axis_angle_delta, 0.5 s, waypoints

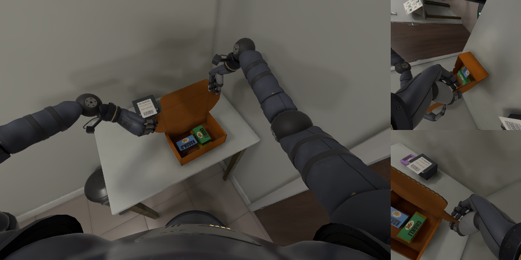R 668 -71 210, -32 4 -95, 79 56 -24, 12, tips 15 33 124, 21 61 125, 4 59 125, -12 59 122, -28 62 109. L 495 198 188, 62 -42 -66, 69 69 22, 9, tips 15 -35 125, 21 -59 125, 4 -58 126, -13 -58 122, -28 -62 109. Base. Head 2 57. Camera 120 2 739, 54 2 -84, 3 -100 0

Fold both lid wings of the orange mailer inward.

right position: -0.1 0.1 -0.5; rotation: 0.04 -0.88 0.48 0.7; gripper: 0.0; thumb: 0.0 0.7 0.0; index: 0.0 -0.9 0.0; middle: 0.0 -0.4 0.0; ring: 0.0 -0.7 0.0; little: 0.0 -0.8 0.0
left position: 0.2 -0.2 -0.4; rotation: 0.67 0.14 0.73 0.1; gripper: 0.0; thumb: 0.0 -0.9 -0.2; index: -0.1 0.6 -0.1; middle: 0.1 0.6 -0.1; ring: 0.0 0.6 0.0; little: 0.0 1.1 0.0
base: 0.0 0.0 0.0
